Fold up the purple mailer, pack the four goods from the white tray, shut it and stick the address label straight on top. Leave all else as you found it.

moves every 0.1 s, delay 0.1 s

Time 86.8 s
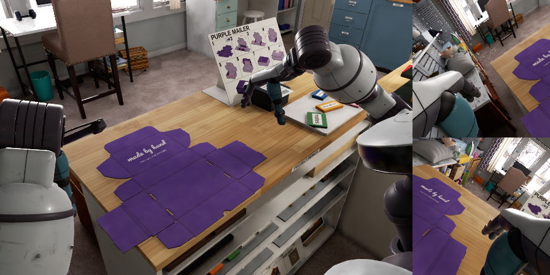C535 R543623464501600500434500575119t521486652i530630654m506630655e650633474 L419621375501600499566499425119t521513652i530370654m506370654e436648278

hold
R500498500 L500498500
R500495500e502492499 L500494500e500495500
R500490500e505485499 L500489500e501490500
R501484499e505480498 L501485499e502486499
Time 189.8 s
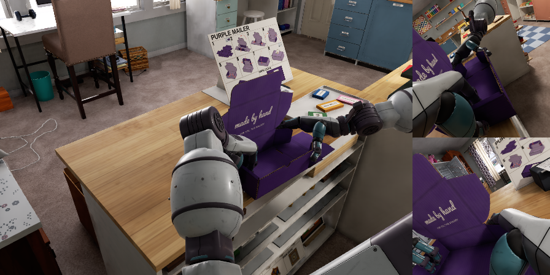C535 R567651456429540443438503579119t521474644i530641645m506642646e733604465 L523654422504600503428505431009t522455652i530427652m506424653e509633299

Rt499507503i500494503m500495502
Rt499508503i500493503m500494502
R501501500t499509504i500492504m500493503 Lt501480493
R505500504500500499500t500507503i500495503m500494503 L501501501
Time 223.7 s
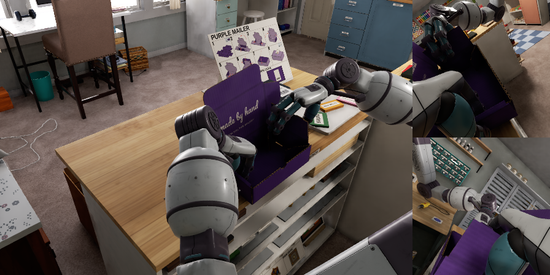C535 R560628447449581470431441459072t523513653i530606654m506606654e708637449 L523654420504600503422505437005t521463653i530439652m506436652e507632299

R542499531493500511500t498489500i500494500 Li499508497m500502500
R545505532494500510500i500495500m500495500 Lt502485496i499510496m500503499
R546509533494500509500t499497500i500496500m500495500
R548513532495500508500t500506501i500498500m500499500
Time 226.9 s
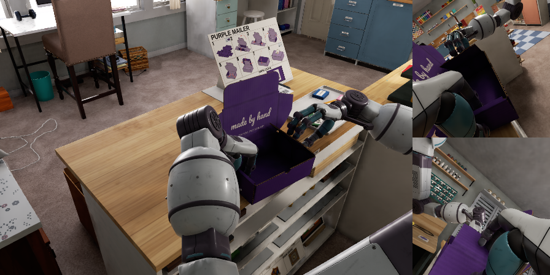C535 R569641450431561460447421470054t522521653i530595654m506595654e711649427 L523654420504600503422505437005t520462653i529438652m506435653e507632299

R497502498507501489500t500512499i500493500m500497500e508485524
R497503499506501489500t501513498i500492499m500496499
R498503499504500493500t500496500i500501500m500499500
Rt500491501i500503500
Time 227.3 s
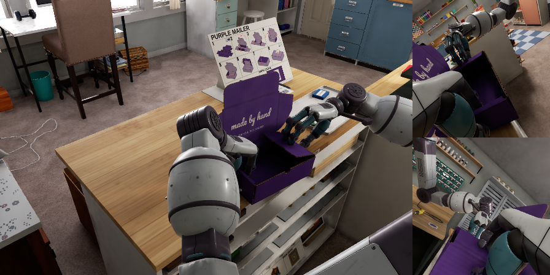C535 R568643449442574467435433464040t522530652i530590654m506592654e714643436 L523654420504600503422505437005t520462653i529438652m506435653e507632299

Rt499491502i500505501m500501501
Rt500497500i500502500m500501501
R500501500500500499500t500503500i500499500m500501501
R500501499501501498500t500507500i500495500
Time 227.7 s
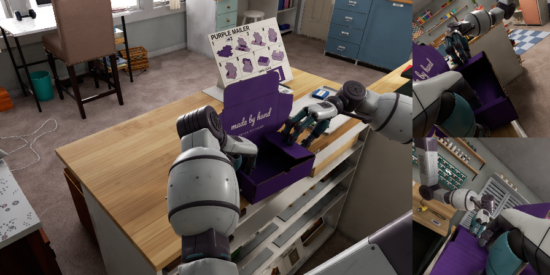C535 R568643449442575467435433463051t521522653i530594655m506593654e714643436 L523654420504600503422505437005t520462653i529438652m506435653e507632299

R500501497502501497500
R500501497502501496500t500501500i500499500m500499500
R500501497502501496500t500503499i500498499m500497499
R500502499502501497500
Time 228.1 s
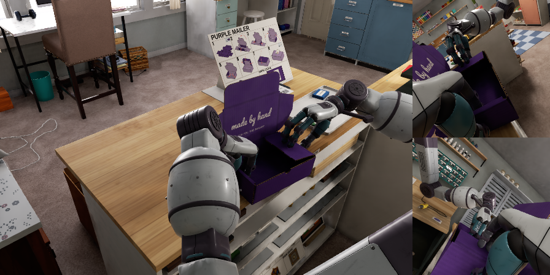C535 R568643449445578470432437462045t521527653i530591655m506594655e715641438 L523654420504600503422505437005t520462653i529438652m506435653e507632299

R501502501501500497500
R502502502501500497500
R502502502501500497500
R501504501502500497500
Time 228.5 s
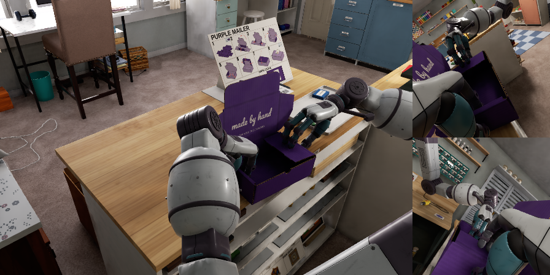C535 R569644449448581472429441461041t521529653i530590654m506593654e716640440 L523654420504600503422505437005t520462653i529438652m506435653e507632299

R501506501503500496500
R499505500504500492500m500499500
R497504499506500488500t500502500i500498500m500497500
R496503498507500487500
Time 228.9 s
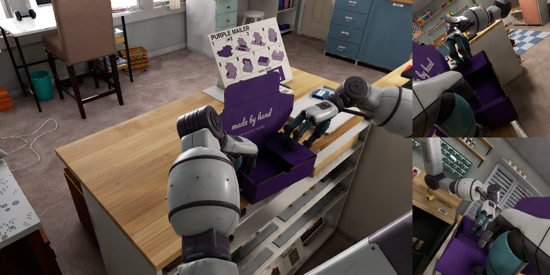C535 R569646449454585475425447459041t521530652i530589654m506592654e716638443 L523654420504600503422505437005t520462653i529438652m506435653e507632299

R496504498507500487500m500498500
R496504498507500485500
R496504498508500484500
R495503498508500484500t500502500i500498500m500498500
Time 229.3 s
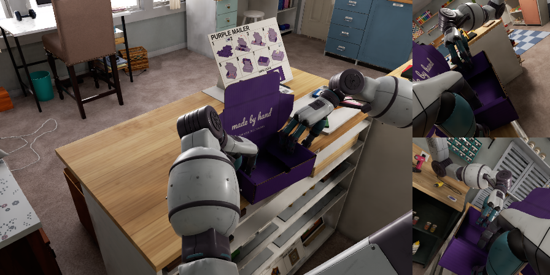C535 R568648448475596486416471454038t521531653i530588654m506591654e708632456 L523654420504600503422505437005t520462653i529438652m506435653e507632300

R495503498508500484500
R497506498508500486500i500498500m500497500
R499506499505500492500t500502500i500498500
R500503500i500498500m500497500
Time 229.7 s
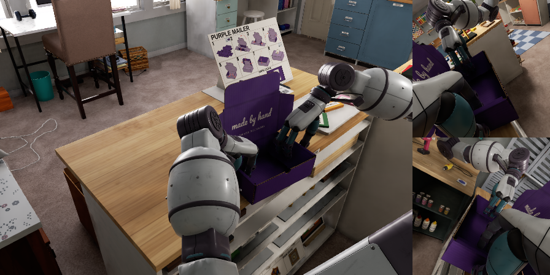C535 R567649448493600496412492452035t522533653i530587654m506589654e699630462 L523654420504600503422505437005t520462653i529438652m506435653e507632300

Ri500498500
Rt500502500i500498500
R499504501t500501500
R498508503t500498500i500502500m500501500
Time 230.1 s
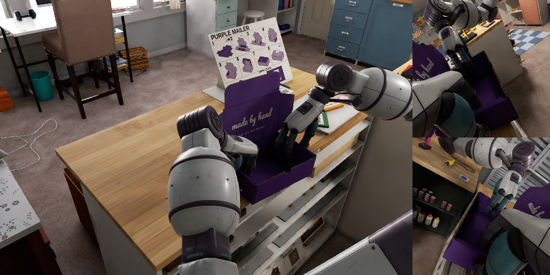C535 R567650448495600498412495452032t522534653i530585654m506588654e698630462 L523654420504600503422505437005t520462653i529438652m506435653e507632300

R499509503t500508498i500496499m500498499
R501506502t501516496i500491498m500495499
Rt501512497i500492498
R501502501t501510498i500493499
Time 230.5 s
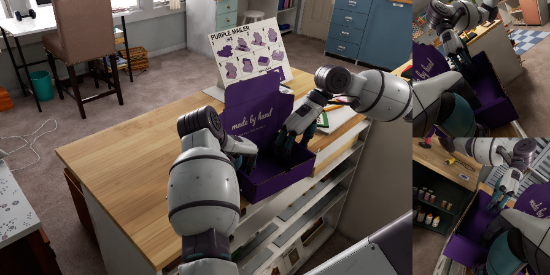C535 R567653449496600498412495452027t522538652i530583653m506586653e698630462 L523654420504600503422505437005t520462653i529438652m506435653e507632300

Rt501510498i500494499m500497499
Rt501510498i500493499m500497499
Rt501511497i500492498m500496499
Rt501513497i500491498
Rt501514496m500496499
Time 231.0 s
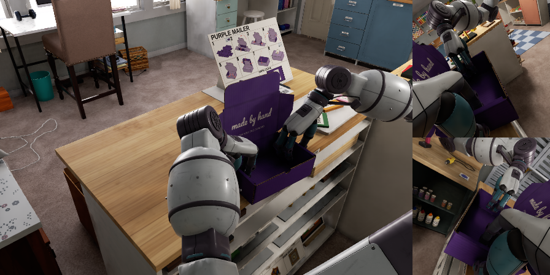C535 R568653450496600498412495452019t522541652i530580653m506582653e699630462 L523654420504600503422505437005t520462653i529438652m506435653e507632299

Rt501515495i499490497m500495499
Rt501517495i499489497
Ri499488497m500494499
Rt502518494
Rt502519494i500488496
hold
Rt502517494i500489496m501495498
Rt501508498i500495499m500498499
R497502498t500499500i499500500m499500500
R495502497i500501500m500501500
R495502497t500497501i500503501m501502501
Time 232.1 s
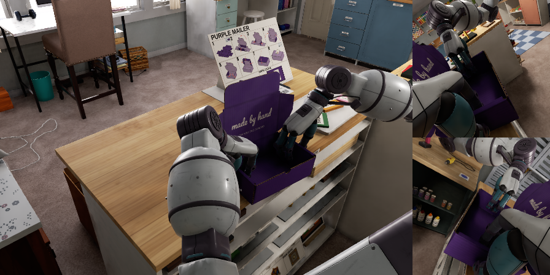C535 R567653449496600498412495452021t521538652i529579654m505581653e698630461 L523654420504600503422505437005t520462653i529438652m506435653e507632299

Rt501503500i501501501m501501501
Rt501509499i500497500m500499500
R500501500t502517496i500492498m500496499
R501501500t503523493i500488496m500493498
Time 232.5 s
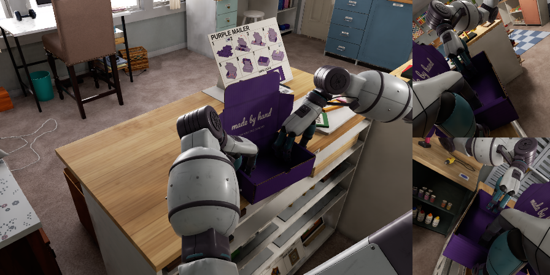C535 R567653449496600498412495452025t521536653i530580655m506583654e698631461 L523654420504600503422505437005t520462653i529438652m506435653e507632299

R501501500t503524492i500488496m500493498
R501500500i500488496m500494498
R501499500t503523493m500494498 Lt504485496m500504497
R501499501
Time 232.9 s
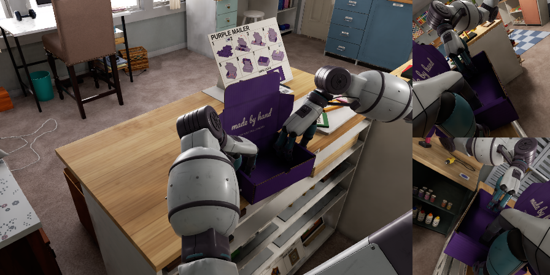C535 R567653449496600498412495452019t521540652i530578654m506580654e699630461 L523654420504600503422505437005t520462653i529438652m506435653e507632299

R501500501
Ri499488497
Ri499487496
hold
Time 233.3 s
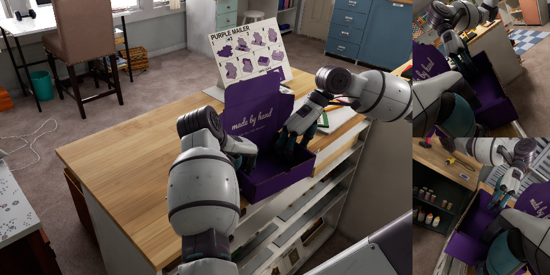C535 R568653449495600498412495452018t522541653i530578654m506580654e699630461 L523654420504600503422505437005t520462653i529438652m506435652e507632299

R500500500
hold
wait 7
R501500500499501502500
R501499501498501504500
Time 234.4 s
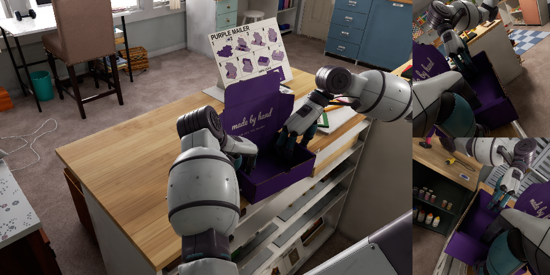C535 R568653449495600498412494452017t521541653i529578654m506580654e700630461 L523654420504600503422505437005t520462653i529438652m506435652e507632299

R502499501497500505500
R501499501497500505500
R501500500497500505500
R500499500498501505500
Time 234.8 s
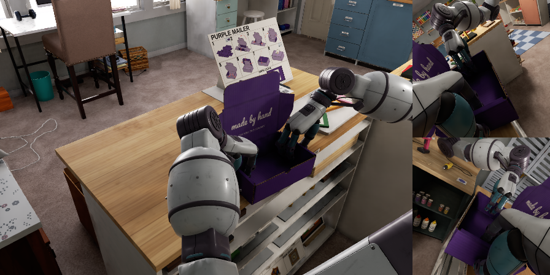C535 R568653450488599494413486453014t521544652i529577654m506579654e704630459 L523654420504600503422505437005t520462653i529439652m506435652e507632299

Lt504485497m500503499
hold
hold
hold
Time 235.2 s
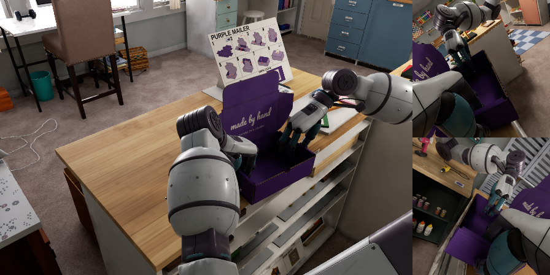C535 R569652450485599492413483454011t521545652i529576653m506578653e706631458 L523654420504600503422505437005t520462654i529439652m506435652e507632299

hold
hold
R499499499t502512496i500493498
R498498498500499499500t500493502i501502501m500499501
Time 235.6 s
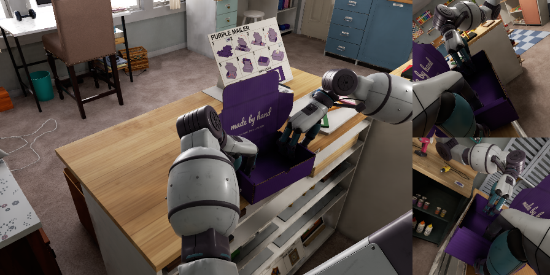C535 R569652450485599492413483454011t521545652i529575653m506578653e706631458 L523654420504600503422505437005t520462654i529439652m506435653e507632299

Rt500492502
Rt500498501i500503501m500502501
Rt501509498i500497499m500500499
R500500501499500501500t501516496i500493498m500497499
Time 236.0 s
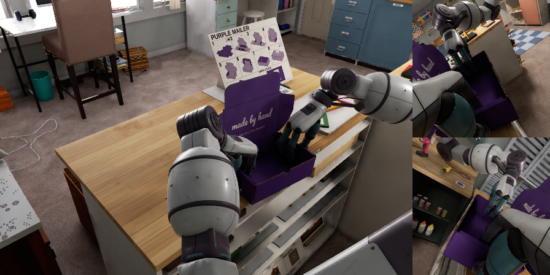C535 R568652449486599492413484453017t521540653i530577654m506578654e705631459 L523654420504600503422505437005t520462654i529438652m506435653e507632299

Rt502521493i500489496m500495498
Rt502522492i499490496m500495498
R499500499t503522492i499488496m501494498
hold
hold
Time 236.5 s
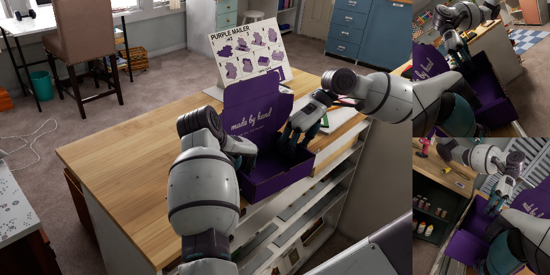C535 R568652449485599492413483453010t521544652i529573653m506576653e705631458 L523653420504600503422505437005t520462654i529439652m506435653e507632299

Rm500495498
Rt503522492i500489496
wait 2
R499500499501500499500
R499500499501500498500
R499500499501500497500
R499501499502500497500
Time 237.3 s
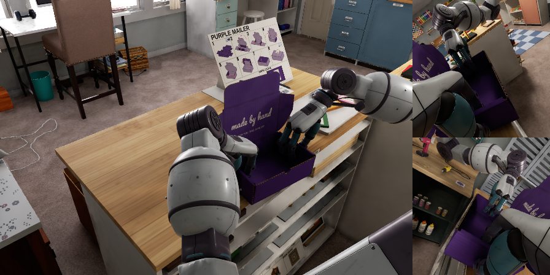C535 R568652449487599493413485453010t521544652i529573653m506576653e704630459 L523654420504600503422505437005t520462654i529439652m506435653e507632299

R500501500502500497500
R500501500501500497500
R500500500501500498500
hold
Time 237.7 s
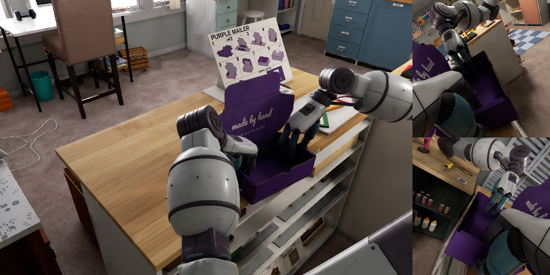C535 R569652449491599495413489453010t521544652i529573653m506575653e703630460 L523653420504600503422505437005t520462654i529438652m506435653e507632299

hold
Rt501511496i500495498m500498499
R501501500t500496501i500503502m500500502
hold
R501501500501501499500t501501500i500503501m500501501
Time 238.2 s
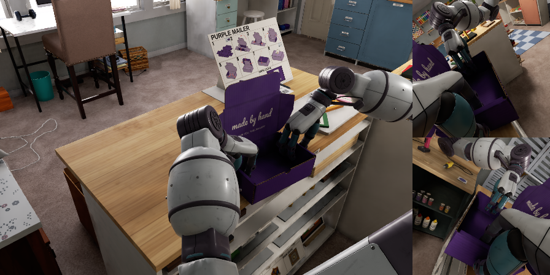C535 R569652449491600495413490452015t521541653i530576655m506577655e703630460 L523654420504600503422505437005t520462654i529438652m506435653e507632300

Rt501509498i500497499m500499499
R500500500500500499500t501514496i500493497m500496497
R500500500500500498500t502519494i500489496m500493497
R499499500t502521493i500488496m500492497
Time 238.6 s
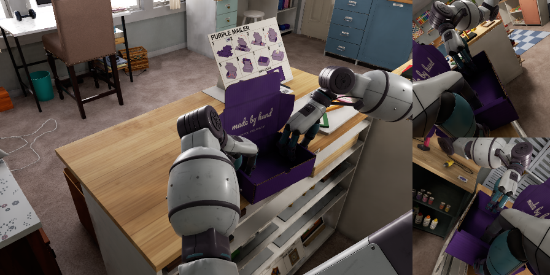C535 R569653449493600496412492453011t521544653i530575654m506577654e702630461 L523653420504600503422505437005t520462654i529438652m506435653e507632300

R499499500501500499500t502521492i500488496
Rt502522492i500488496m501492497
hold
hold
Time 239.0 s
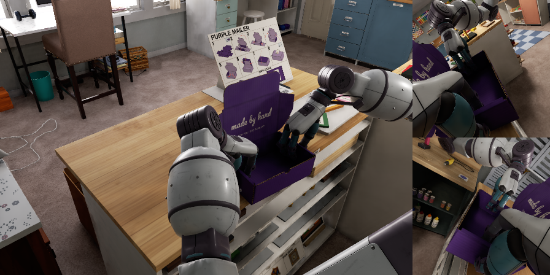C535 R569652450494600497412494453004t522548652i530571653m506574653e701629461 L523653420504600503422505437005t520462654i529438652m506435653e507632299

hold
R499502499501500498500
R499504499502500497500
R499505500502500497500
R499505500501500497500
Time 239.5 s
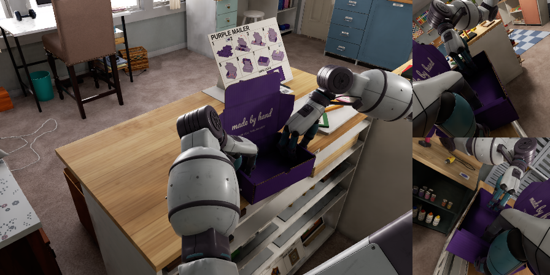C535 R569653450497600499412497453004t522548652i530572653m506574653e700629462 L523653420504600503422505437005t520462654i529438652m506435653e507632299

R499505500501500497500
hold
R500503500500500500500
R500501500499500502500
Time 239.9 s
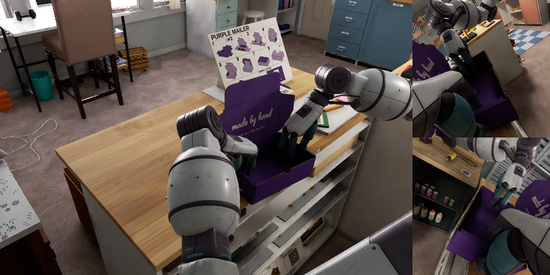C535 R569653450500600500412500453004t522548652i530572653m506574653e698629463 L523654420504600503422505437005t520462654i529438652m506435653e507632299

hold
R500501500
hold
hold
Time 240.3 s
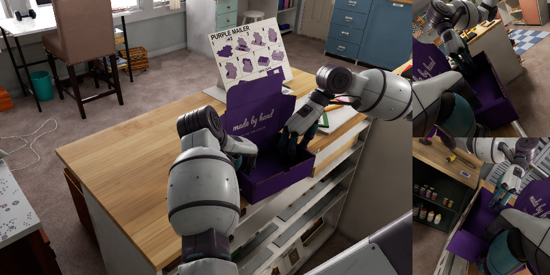C535 R569653450498600499412498453004t522548652i530572653m506574653e699629462 L523654420504600503422505437005t520462654i529438652m506435653e507632299

R495499507500499500500 L497499506500499500500
R491497515500498500500 L494497512500498500500
R487498521500497500500 L491497517500498499500
R486499523500497500500 L490499519500497499500
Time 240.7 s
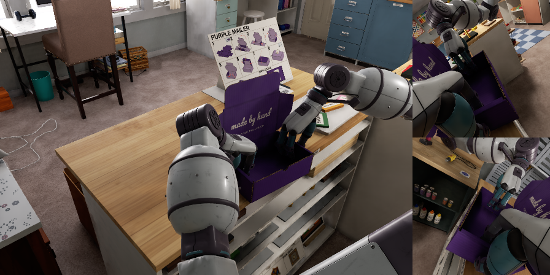C535 R567652454498600499413498451004t522548652i530572653m506574653e695628465 L521653423504600503423505436005t520462654i529438652m506435653e506632303

R485500525500497500500 L489500520501497500500
R484500526500497500500 L489499521501496500500
R483500527500497500500 L488499522500496500500
R483500527500496500500 L488500523500496500500
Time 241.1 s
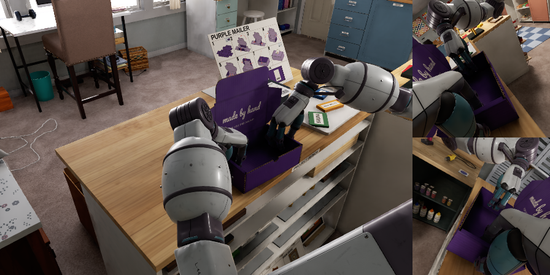C535 R560652465499600499415498447004t522548652i530572653m506574653e687627468 L516653432504600503427505432005t520462654i529438652m506435653e506631311

R482500527500496500500 L488499523501496500500
R483500527500497500500 L489499522501497500500
R484500524501497500500 L489499521501497500500
R485500522501497500500 L490500519501497501500
